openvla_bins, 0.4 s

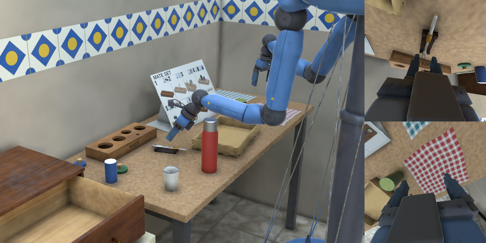R 412 -207 2452, -10 87 48, 81 -21 55, 94. L -49 62 2038, -56 71 43, -26 34 -90, 30. Base. Camera 866, 0 -93 -36

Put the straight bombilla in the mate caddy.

128 128 128 128 128 128 255 126 135 131 128 130 129 83 128 128 128
